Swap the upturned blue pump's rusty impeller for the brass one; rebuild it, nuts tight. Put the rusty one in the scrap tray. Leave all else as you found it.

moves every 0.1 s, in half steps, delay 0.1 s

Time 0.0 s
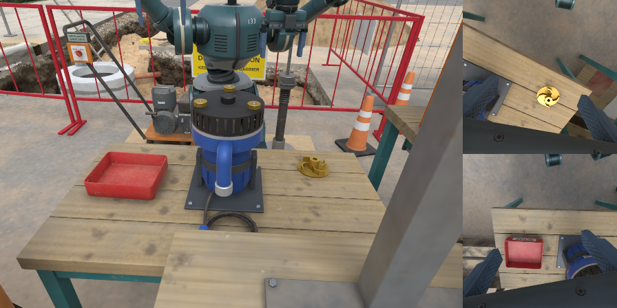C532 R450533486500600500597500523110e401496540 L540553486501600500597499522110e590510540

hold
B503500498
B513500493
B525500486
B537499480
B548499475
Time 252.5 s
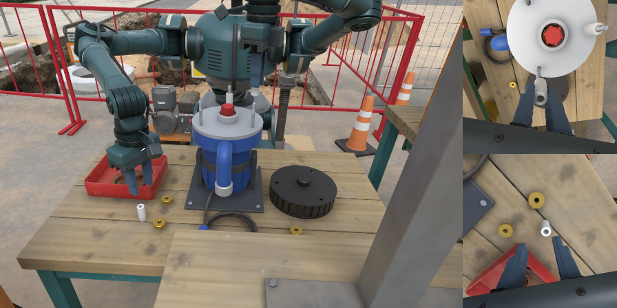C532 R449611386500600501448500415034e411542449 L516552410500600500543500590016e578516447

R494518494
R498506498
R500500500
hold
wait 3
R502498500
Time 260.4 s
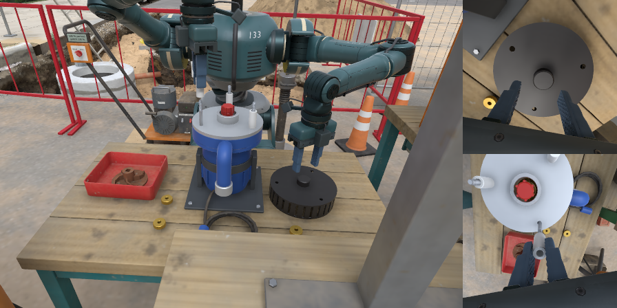C532 R483552412500600500536500407015e424514454 L551607410500600500588500547052e611546455

hold
hold
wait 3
R500504498
R500508498
R500512500
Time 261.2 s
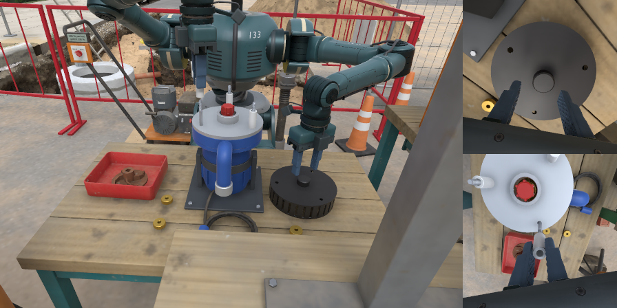C532 R483552412500600500536500407015e424514453 L552608410500600500588500547052e611546455

R500512500
R500512500
R500512500
R500508500
R500504500
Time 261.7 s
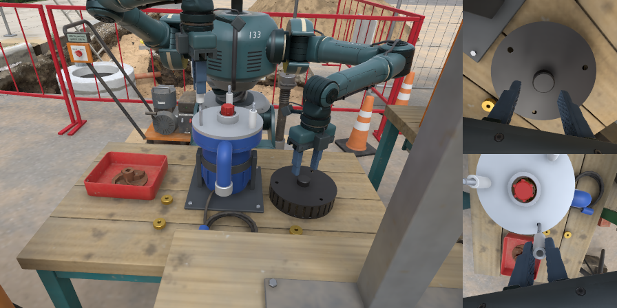C532 R483556412500600500536500407015e423516453 L552608410500600500588500547052e611546455

hold
hold
R500510500 L502512500
R500524500 L504528502
R500542500 L506540504
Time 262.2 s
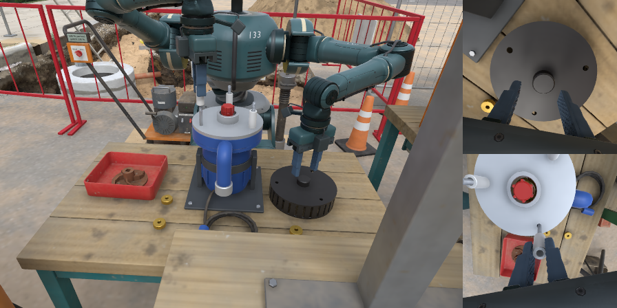C532 R483559412500600500536500407015e422517453 L552611410500600500588500547052e612547455

R500556500e490516496 L506546504
R500552500 L504536502e498508498
R500542500 L502522500
R500528500 L500508500
R498518500 L500506500500500500460
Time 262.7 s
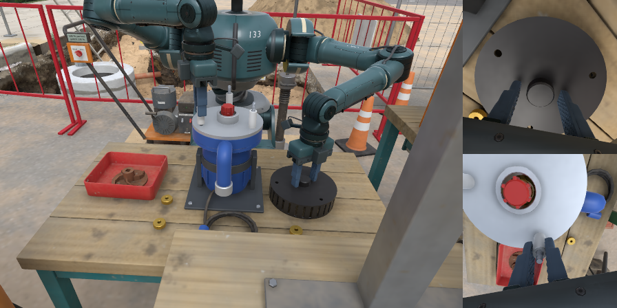C532 R483571411500600500536500407015e420521451 L553619411500600500588500547052e612550455

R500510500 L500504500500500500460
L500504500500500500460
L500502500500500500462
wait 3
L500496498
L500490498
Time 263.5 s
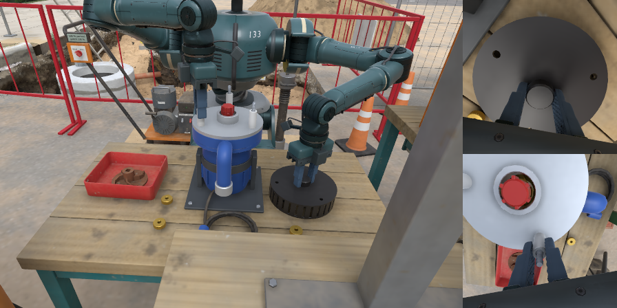C532 R484571411500600500536500407015e420521451 L553619411500600500588500547035e612550455

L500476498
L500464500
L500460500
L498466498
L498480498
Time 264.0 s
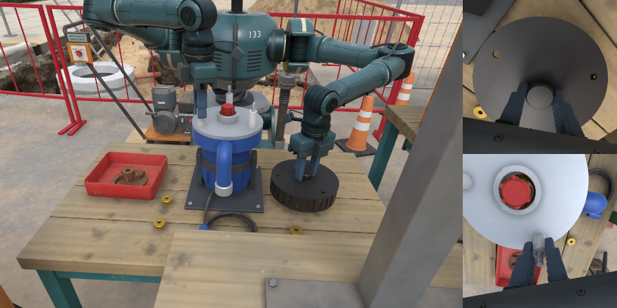C532 R484571411500600500536500407015e420521451 L553613411500600500588500547036e612548456

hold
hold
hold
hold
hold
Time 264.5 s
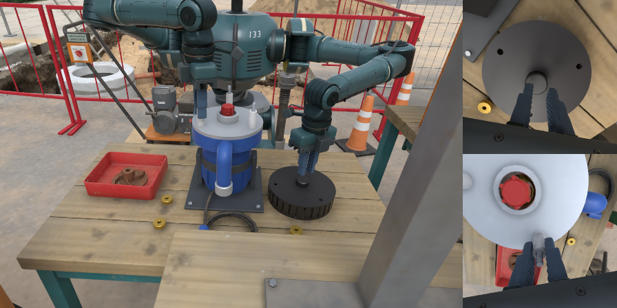C532 R484571411500600500536500407015e420521451 L553610411500600500588500547015e612547456

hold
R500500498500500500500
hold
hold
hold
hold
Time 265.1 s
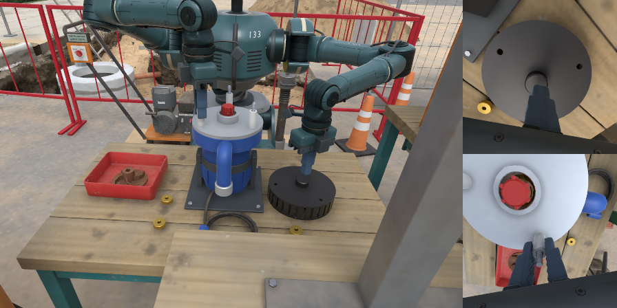C532 R484571411500600500536500407015e420521451 L553610411500600500588500547000e612547456

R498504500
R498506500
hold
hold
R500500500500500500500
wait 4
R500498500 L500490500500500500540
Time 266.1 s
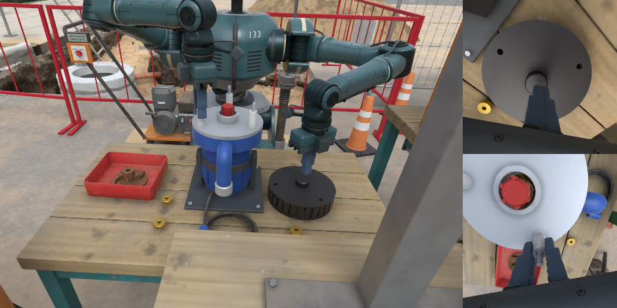C532 R484571411500600500536499407015e420521451 L553610411500600500588500547000e612547455

R500498500502500500500 L500482500500500500540
R500502500 L500478500500500500540
R500510500 L500480500500500500539
L500488500
L500496500
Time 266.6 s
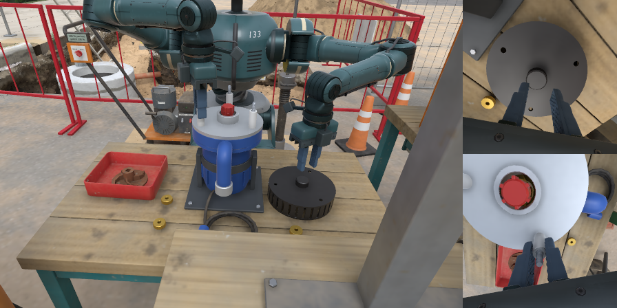C532 R484571412500600500536500407015e420521451 L553606411500600500588500547035e612545456

hold
hold
hold
R500508500500500500519 L498516498
R500506500 L496534496
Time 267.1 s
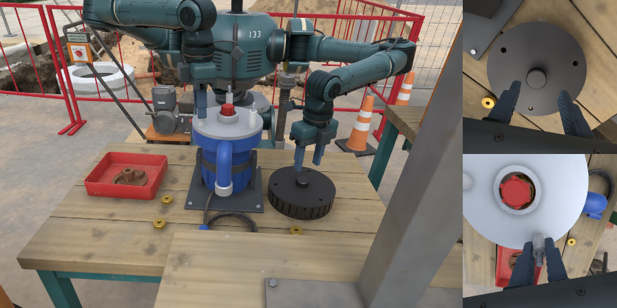C532 R484571412500600500536500407015e420521451 L553606411500600500588500547052e612545456

L494552494
L494556494
L498546498
R500496500 L500526500
R500482500500504500500 L498512500
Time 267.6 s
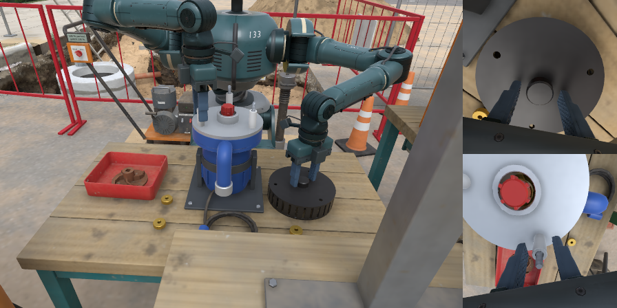C532 R483571411500600500536500407034e420521451 L552618410500600500588500547052e611550454

R500462498500510500509 L498506500500500500460
R498432498500518500500 L500504500500500500460
R490412496500526502500 L502502500500500500460
R460430483500532500500 L502502500500500500461
R429470468500534500500 L500500500
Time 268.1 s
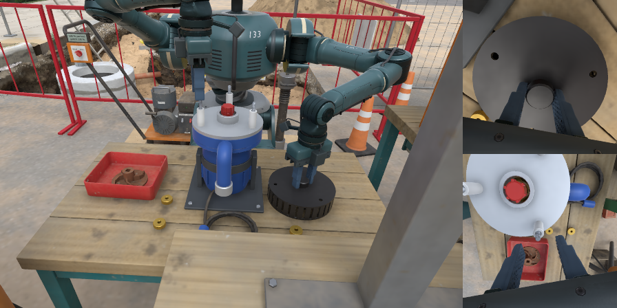C532 R482556411500600500521500402043e422516453 L552619410500600500588500547035e611551454

R411524461500536500500
R415568464500536500500e450528509
R437598472500536500500e456536503 L500496500
R462608485500532502500e468540497 L500488500
R482594493500524502500e480534495 L500476500
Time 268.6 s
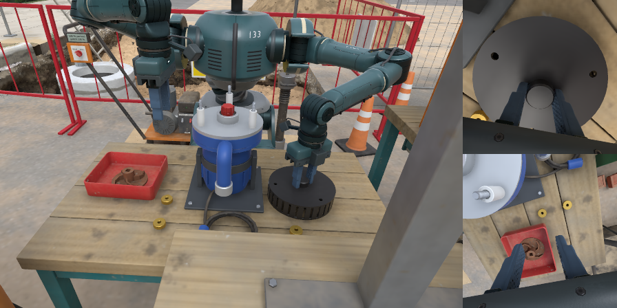C532 R462572402500600500485501401043e410522455 L552618410500600500588500547035e611550454

R490572498500518500500 L500466500
R496560500498514500500 L500460500
R496568498498512500500 L500464500
R498592500500508500500 L500480500
R500614500
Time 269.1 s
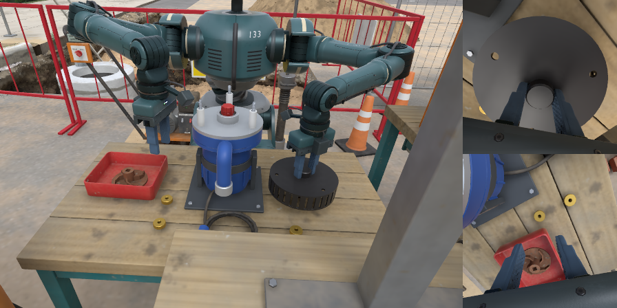C532 R460593401500600500472500404043e407531454 L552610410500600500588500547035e611547455

R502622502
R500614502e504548486
R500582500e506532490
R500550500
R500524500 L500498500
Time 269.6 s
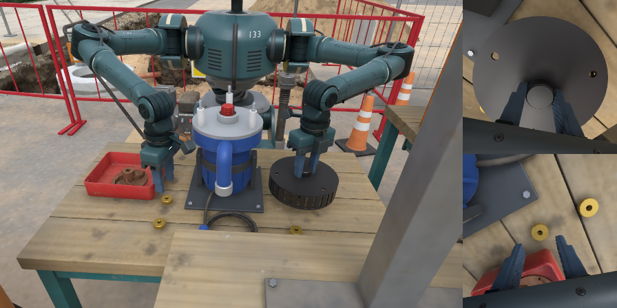C532 R460618401500600500472500404043e408542450 L552611410500600500588500547035e611547455

hold
hold
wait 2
R500498502500502500500
R498498500
R498498500
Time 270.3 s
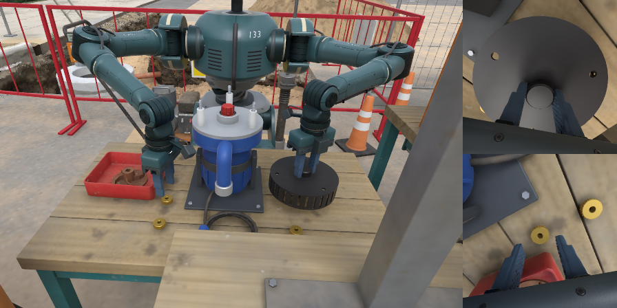C532 R460619401500600500471500404043e408542450 L552610410500600500588500547035e611547455

hold
hold
R500514500 L500482500500498500500
R500528500 L500460500500494500500
R500542502 L498424500500490500500e500464504
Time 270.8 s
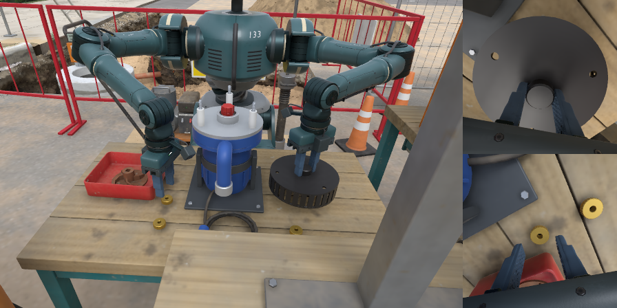C532 R460621401500600500471500404043e408543450 L552608410500600500588500548035e611547455

R502546502 L500396500500486500500e498450506
R500534502 L500378500500484500500
R500520500 L500370500500482500500
R500510500 L500368500500482500500
R500506502500500500460 L498368500500480500500
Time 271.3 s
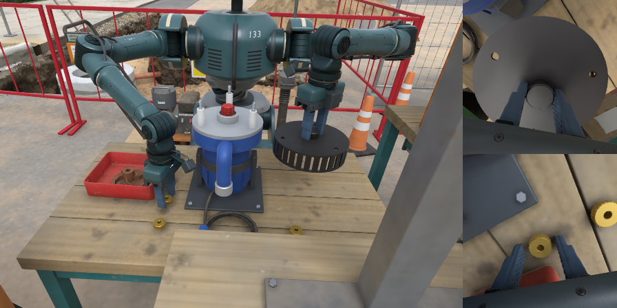C532 R460630401500600500471500404043e410547449 L552574410500600500579500562035e609532456

R500504500500500500460 L498370500500480500500e474438503
R500502500500500500461 L492374500500482500500e466422509
L462390507500480500500e450412511
L428412514500478500500e432420502
R500502500 L395446519500480500500e422444490
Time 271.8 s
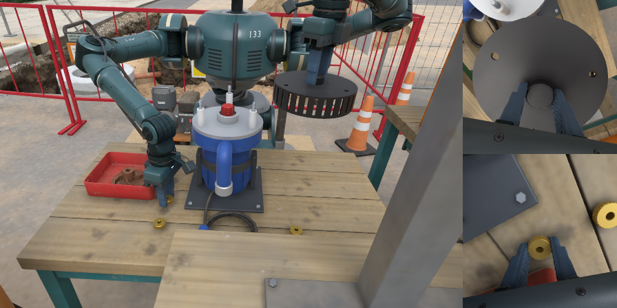C532 R460630401500600500471500404029e410548449 L546546411500600500567500574035e602517458

L379478521500482500500e418464482
R500496500 L371492522500486500500
R500490500 L371494524500492500500
R500476500 L377500524
R500466500 L391514521
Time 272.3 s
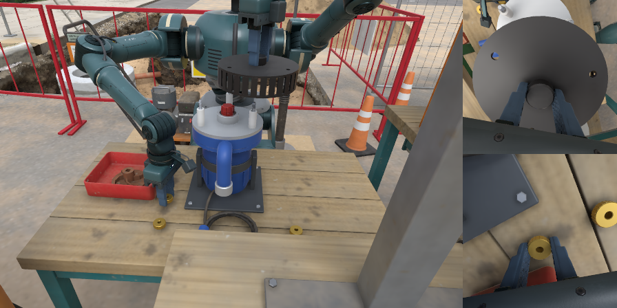C532 R460629402500600500471500404029e409547449 L513540417501600500557499582035e578506453

R500462500 L428548514
R500468500 L468578505e494520486
R502480498 L494574500
L500550500
L500524500
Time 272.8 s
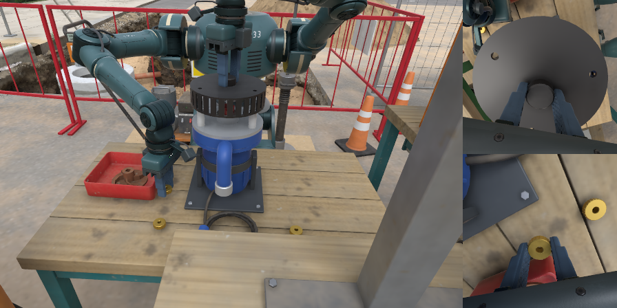C532 R460621401500600500471500404029e408543450 L500556420500600500557500582035e569510449

hold
R500500502
hold
hold
L502502500
L502508500
